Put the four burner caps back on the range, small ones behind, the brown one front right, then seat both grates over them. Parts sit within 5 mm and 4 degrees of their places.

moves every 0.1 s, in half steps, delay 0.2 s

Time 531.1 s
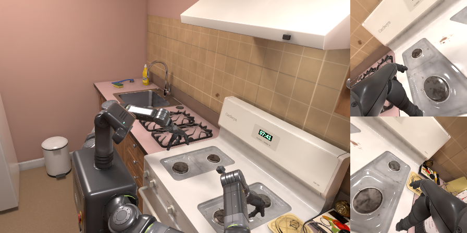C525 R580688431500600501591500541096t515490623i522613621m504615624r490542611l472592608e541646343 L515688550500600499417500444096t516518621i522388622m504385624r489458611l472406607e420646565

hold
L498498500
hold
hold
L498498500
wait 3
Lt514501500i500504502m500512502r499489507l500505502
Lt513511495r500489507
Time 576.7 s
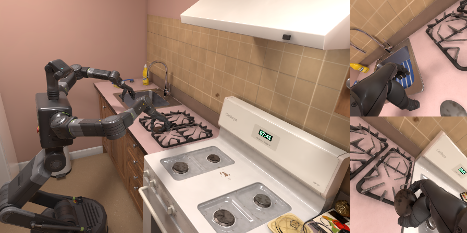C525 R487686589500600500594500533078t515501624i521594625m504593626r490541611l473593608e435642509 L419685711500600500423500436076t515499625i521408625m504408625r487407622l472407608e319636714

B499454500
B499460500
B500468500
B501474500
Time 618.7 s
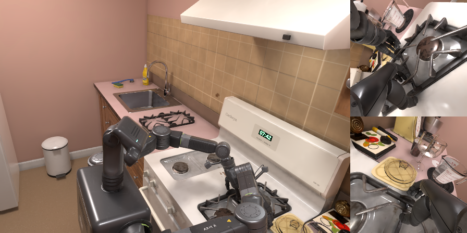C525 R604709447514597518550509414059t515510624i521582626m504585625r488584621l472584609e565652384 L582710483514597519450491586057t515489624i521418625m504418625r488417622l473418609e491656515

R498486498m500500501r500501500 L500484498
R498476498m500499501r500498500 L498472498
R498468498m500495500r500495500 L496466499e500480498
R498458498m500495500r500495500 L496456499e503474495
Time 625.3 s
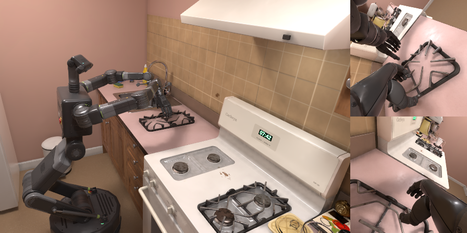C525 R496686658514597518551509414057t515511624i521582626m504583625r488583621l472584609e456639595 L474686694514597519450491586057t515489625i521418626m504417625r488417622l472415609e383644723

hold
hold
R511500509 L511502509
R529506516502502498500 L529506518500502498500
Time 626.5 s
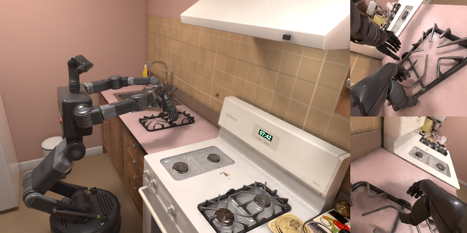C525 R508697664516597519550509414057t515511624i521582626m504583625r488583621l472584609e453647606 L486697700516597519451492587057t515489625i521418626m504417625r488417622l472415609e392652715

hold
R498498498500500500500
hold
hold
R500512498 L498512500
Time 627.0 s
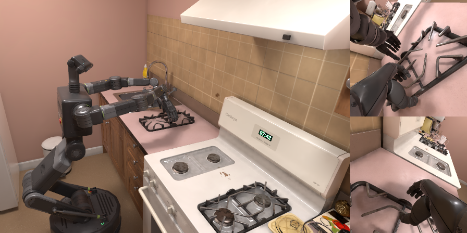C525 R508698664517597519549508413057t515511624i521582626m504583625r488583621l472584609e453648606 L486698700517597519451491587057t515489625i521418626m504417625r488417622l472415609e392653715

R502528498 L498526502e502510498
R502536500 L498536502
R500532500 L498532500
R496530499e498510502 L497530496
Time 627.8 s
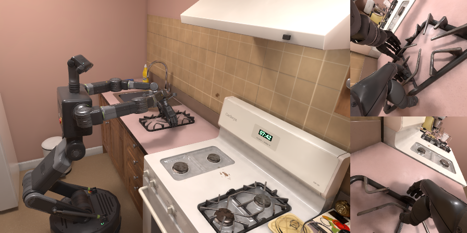C525 R508708664517597519549508413057t515511624i521582626m504583625r488583621l472584609e453652607 L486708701517597519451491587057t515489625i521418626m504417625r488417622l472415609e392657716

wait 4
R500498498 Li500500499
hold
hold
hold
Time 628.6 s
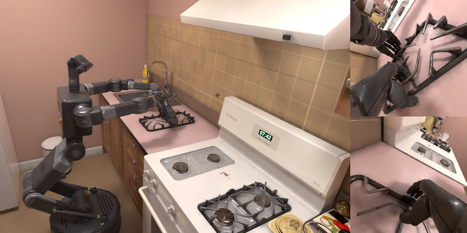C525 R508708664517597519549508413057t515511624i521582626m504583625r488583621l472584609e453653607 L486709701517597519451492587057t515489625i521418625m504417625r488417622l472415609e392658716

Rt500503500i500498500m500497500r500497500l500497500 Lt500497500i500503501m500503500r500503500l500504500
R498498498t500505500i500496500m500495500r500495500l500495500 Lt500495500i500505501m500505500r500505500l500506500
Rt500505500m500495500l500495500 Lr500505500l500506500
Rt500504500i501495500m500495500r500495500l500495500 Lt500496500i500505500m500505500r500505500l500506500
Rt500504500i501494500m500495500r500495500l500495500 Lt500496500i500505500m500505500r500505500l500506500
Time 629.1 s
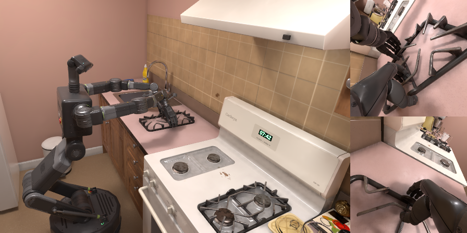C525 R508708665517597519549508413052t515513624i520580626m504580625r488580621l472581609e453653607 L486709701517597519451492587052t515487625i521420625m504420625r488420622l472419609e392658716

Rt500504500i500494500m500495500l500495500 Lt500496500i500505500m500505500r500506500l500505500
Rt500499500i500493500m500495500r500496500l500495500 Lt500496500i500505500m500505500r500506500l500505500
Ri500493500m500495500r500496500l500495500 Lt500495500i500506500m500502500r500501499l500505500
Ri500498500m500495500r500496500l501495500 Lt500500499i500506500m500499500l500505500
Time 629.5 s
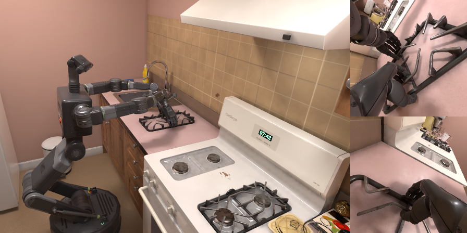C525 R508709665517597519549508413041t515517624i521573626m504573625r488574621l472574609e453653607 L486709701517597519451492587041t515482625i521426626m504426625r488426622l472427609e392658716

Rt501509499i500496498m500499499r500493500l501495500 Lt500492498i500503499m500502499r500502499l500501500
Rt502522496i499490497m500498498 Lt501479495i500509497m500505498
Rt503533491i499484495m500494497r500497499 Lt502468491i500515496m500509498r500503500
Rt503534490i499483495m500492497r500495499 L498496500t503467490i500517496m500509498r500504499
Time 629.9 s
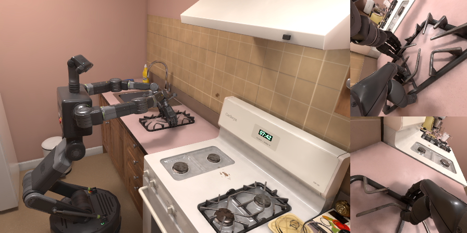C525 R508709664517597519549508413039t515517624i521570625m504570625r488569622l473568609e453653607 L486709700517597519451492587038t515481624i521428626m504427625r488427621l472432609e392658716

R498486498i500482495m500491498l500499500 L498488498i500518496m500510498r500505499
R498476498 L498476498i499518495
R498462498502500500500r501494498 L498462498l500501500
R493448495r501493498 L495448497
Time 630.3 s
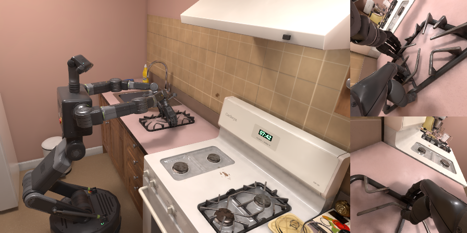C525 R508708665516597518550508414036t515519624i521570625m504570625r487570622l473566609e453653607 L486709701516597519451491587036t516479624i521428626m504427625r488427621l472431609e392658716

R478440489 L480440489500498498500
R463438481 L463438481
R451454479 L448456477e467472535
R444478476 L442478476500498500500e459480538
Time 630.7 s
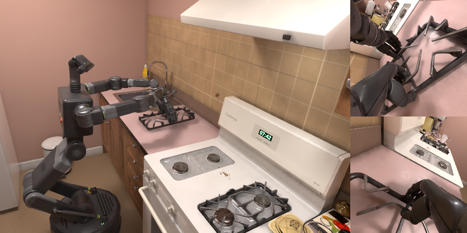C525 R507700664517597519550508414036t515519624i522570625m504570626r488570622l473566609e454649605 L484701700517597519451492587036t516479624i521428625m504428626r488427621l472432609e390654717

R451494481500498502500 L451494481e470492528
R468492484 L468492486e478498517
R482490490 L483490492e495496505
L491492495500498500500e500498500
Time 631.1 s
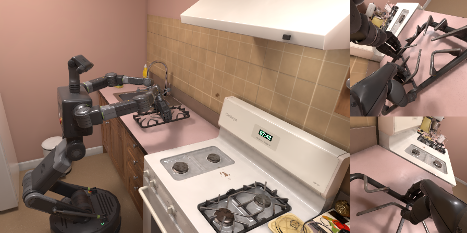C525 R497697660517597519551508414036t515519624i522570626m504570626r488570622l473566609e456645597 L474698696517597519450492586036t516479624i521428625m504428626r488427621l472432609e382650726

Le502498498
hold
hold
hold
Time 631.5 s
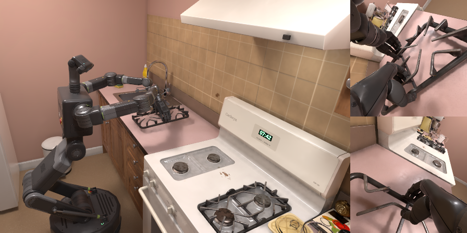C525 R496698660516597519551509414036t515519624i522570625m504570626r488570622l473566609e457645596 L473698696517597519450492586036t516479624i521428625m504428626r488427621l472432609e380650727

hold
R495488497 L498490498
hold
Lt501468489m501510496
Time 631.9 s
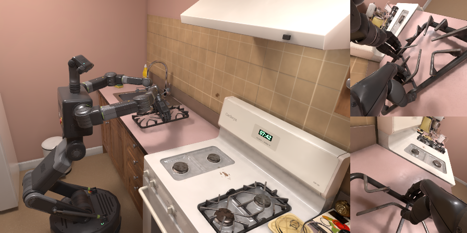C525 R496697660516597519551509414036t515519624i522570625m504570626r488570622l473566609e457645596 L473698696517597519450492586036t516479624i521428625m504428626r488427621l472432609e380650727

hold
hold
B500498500
B500494500
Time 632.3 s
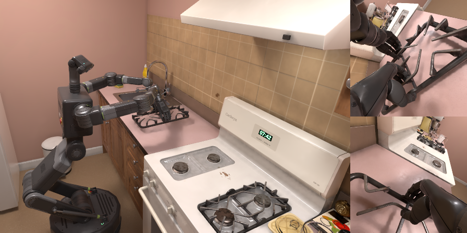C525 R496697660516597519550509414036t515519624i522570625m504570626r488570622l473566609e457645596 L473698696517597519450492586036t515479624i521428625m504428625r488427621l472432609e380650727

B499487500
B499479500
B499471500
B498465499
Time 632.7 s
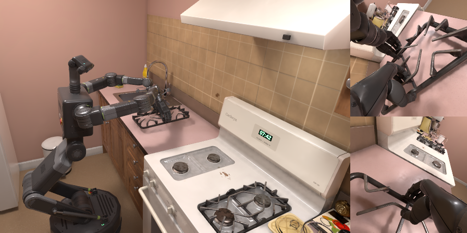C525 R497697657516597519551508414036t515519624i522570625m504570626r488570622l473566609e458645593 L475698693517597518450492586036t515479624i521428625m504428625r488427621l472432609e381650725

B498459499
B498453500
B497449500
B497444500
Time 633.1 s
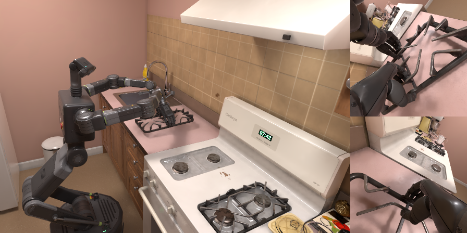C525 R505697641516597519550508414036t515519624i522570625m504570626r488570622l473566609e465645579 L482698677517597519450492586036t515479624i521428625m504428625r488427621l472432609e388650711

B497440500
B497437500
B497435499
B497433499
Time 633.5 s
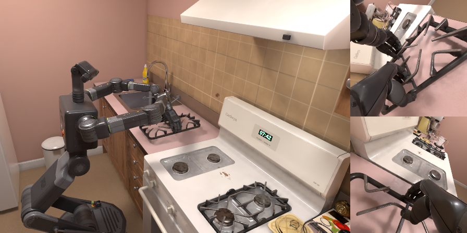C525 R516697619516597519550508414036t515519624i522570625m504570626r488570622l473566609e475645558 L493698655517597519450492586036t515479624i521428625m504428625r488427621l472432609e399650689

R495490497 B497432500
B496432500
B496433500
B497435500
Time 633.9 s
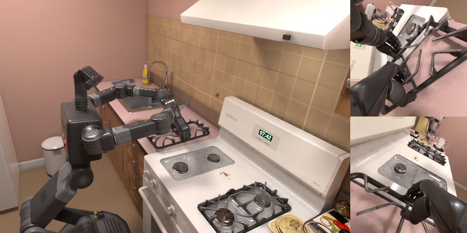C525 R529697592516597519550509414036t515519624i522570625m504570626r488570622l473566609e488645531 L507698628517597519450492586036t515479624i521428625m504428625r488427621l472432609e412650663

B497436500
B497440500
B497444500
L494490501500498500500 B498448499
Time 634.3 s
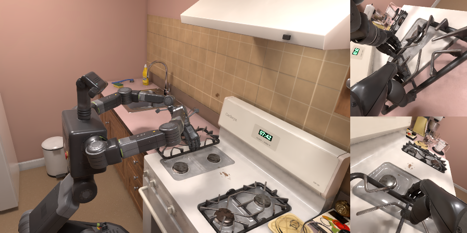C525 R540697569516597519550509414036t515519624i522570625m504570626r488570622l473566609e501645505 L518698605517597519450492586036t515479624i521428625m505428625r488427621l472432609e425650637

B498452500
B498459500
B498465500
B498471500
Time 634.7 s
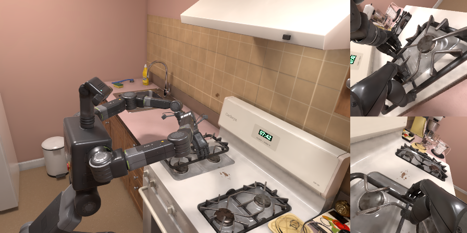C525 R552697546516597519550509414036t515519624i522570625m504570626r488570622l473566609e511645485 L529698582516597519450492586036t515479624i521428625m505428625r488427621l472432609e435650616

B499478500
B499485500
B500493500
hold
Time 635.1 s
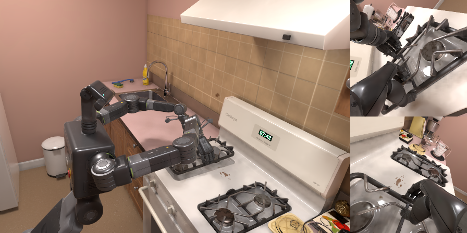C525 R556697535516597519550509414036t515519624i522570625m504570626r488570622l473566609e517645473 L534698572517597519450492586036t515479624i521428625m505428625r488427621l472432609e440650604

hold
hold
Rt502533490i498482495r500493497
hold
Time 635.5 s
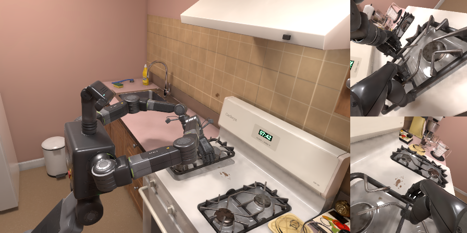C525 R557697535516597519550508414036t515519624i522570625m504570626r488570622l473566609e518645471 L534698572517597519450492586036t515479624i521428625m505428625r488427621l472432609e441650603

hold
hold
hold
R497504496498500502500t502532490r501494498 L497504496498498502500
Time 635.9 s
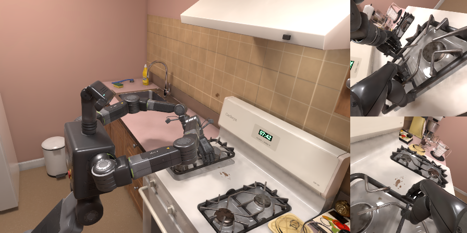C525 R557697535516597519550509414036t515519624i520570626m504570626r487569621l473566609e518645471 L535698571517597519450492586036t515479624i521428625m505428625r488427621l472432609e441650603

R501518494497500506500 L499518494497498505500
R501526494497500506500 L499528492497498506500
R501522496499500504500 L499526494499498504500
R497516496 L497518496
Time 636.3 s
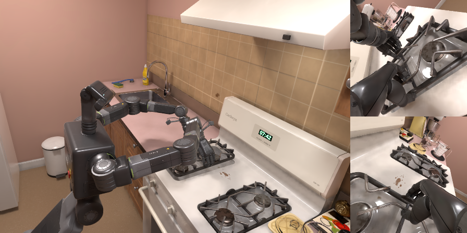C525 R557701535514598517550508414036t514519624i520570626m504570626r488570621l473566609e518647472 L535702571514597517450492586036t515479624i521428625m505428625r488427621l472432609e442651602

R495508497 L495510497
R495504497 L495504497
R495502497 L495502497
R495502497 L496504499
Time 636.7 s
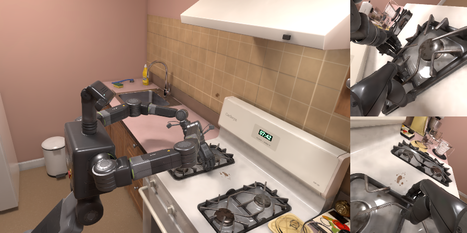C525 R558707534513598517550508414036t514519624i520570626m504570626r488570621l473566609e518650472 L535707570513598517450492586036t515479624i521428625m505428625r488427621l472432609e443655602

R495502497 L498504498
hold
hold
Rm501491496r500495499
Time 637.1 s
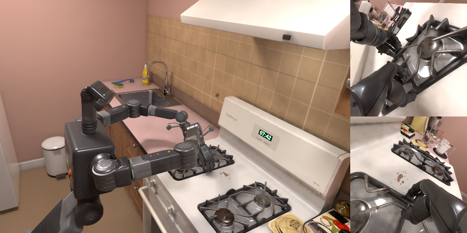C525 R558709534513598517550508414036t514519624i520570626m504570626r488569621l473566609e518652472 L535709570513598517450492586036t515479624i521428625m505428625r488427621l472432609e443656602

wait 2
R498498498500500500500t501517497i500491498m500495499r500497499 L496498499500500500500t501484496i500509498m500505498r500503499
Rt500499500i500499500m500500501r501500500 Lt499500500i500501500m500501500r500501500
Ri500501500m500501500r500501500l500501500 Lt500501500i500499500m500499500r500499500l500499500
Rt500499500i500502500m500502500r500502500l500502500 Lt500501500i500498500m500498500r500498500l500498500
Rt500499500i500502500m500502500r500503500l500503500 Lt500501500i500498500m500498500r500497500l500497500
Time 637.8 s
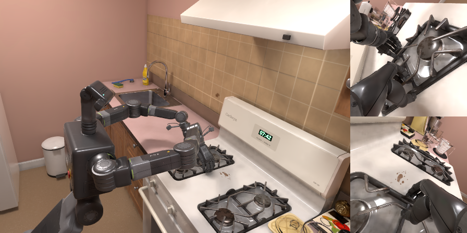C525 R558709534513598517550508414038t514518624i520570626m504571626r488570621l473566609e518652473 L535709570513598516450492586038t515480624i521428625m504427625r488427621l472432609e444657602

Rt500498500i500503500m500503500r500503500l500504500 Lt500502500i500497500m500497500r500497500l500496500
Rt500495500i500508500m500508500r500508500l500512500 Lt500508500i500492500m500492500r500492500l501490500
Rt500494500i501510500m500509500r500510500l500515500 Li500492500m500492500l500487500
Rt501496500i501507500m500508500 Li500495500m500496500r500496500l500490500
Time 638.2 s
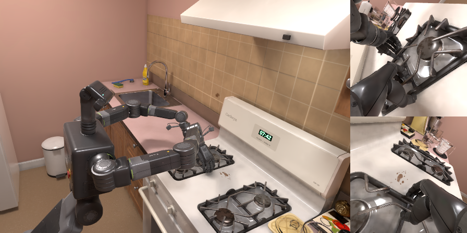C525 R557709534513598517550508414044t514515624i520574626m504574626r488574621l473570609e518652473 L535709570513598517450492586044t515483625i521424625m504424625r488423621l472428609e444657602

Rt501499500m500506500r500504501l500506500 Ll500495500
Lt501500500
Rm500504500
R498492498 L500492498
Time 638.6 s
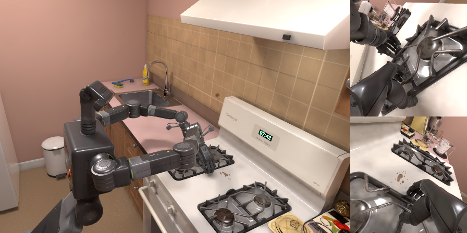C525 R557709534513598517550508414057t515511624i521582626m504582625r488583622l472585609e518652473 L535710570513598517450492586057t514489625i521418625m504418625r488417621l472415609e444657602

R498482498m499502500 L500482498
R498470498m500499500 L498468498
R497462496m500498500 L498460498e503474495
R498448498m500498500 L498448498
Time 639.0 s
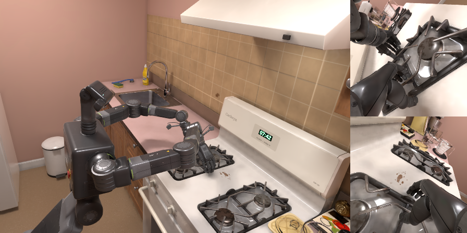C525 R557707534513598517550508414058t515511624i521582626m504585625r488583622l472585609e518652473 L535708570513598517450492586056t515489625i521418625m504418625r488417621l472415609e444656601

R498432498e492460501 L498434498
R491420495m500499500 L491422493
R480412489e492444489 L478412489
R467414480e487430480 L465412481
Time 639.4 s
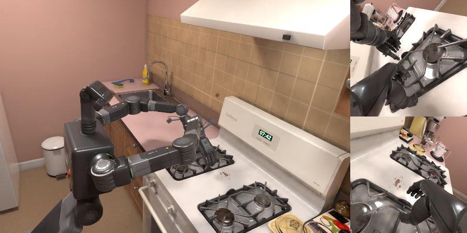C525 R557696534513598517550508414057t515511624i521582626m504583625r488583622l472585609e517646472 L535696570513598517450492586056t515489625i521418625m504418625r488417621l472415609e444650601

R456420474e481416476 L454420474
R454432474e476418475 L456432474
R465452479e479440481 L465452481
R480472487e484464490 L480472489
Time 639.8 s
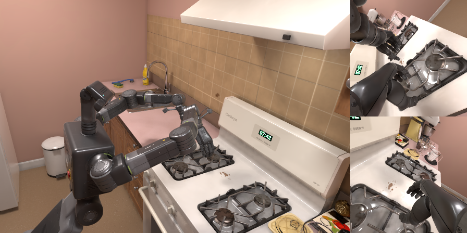C525 R550679530513598517550508414057t515511624i521582626m504582625r488583622l472585609e515631468 L527679566513598517450492586056t515489625i521418625m504418625r488417621l472415609e439641603

L493490495
hold
hold
hold
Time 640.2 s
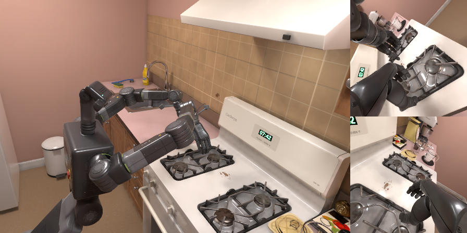C525 R546674528513598517550508414057t515511624i521582626m504582625r488583622l472585609e511623466 L524675564513598517450492586056t515489625i521418625m504418625r488417621l472415609e437638604

hold
hold
L498498498
hold
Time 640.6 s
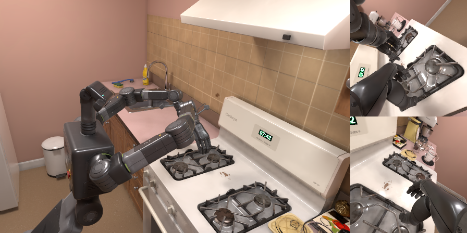C525 R546674528513598517550508414057t515511624i521582626m504582625r488583622l472585609e511623466 L524674564513598517450492586056t515489625i521418625m504418625r488417621l472415609e437638604

hold
R498496498
hold
hold
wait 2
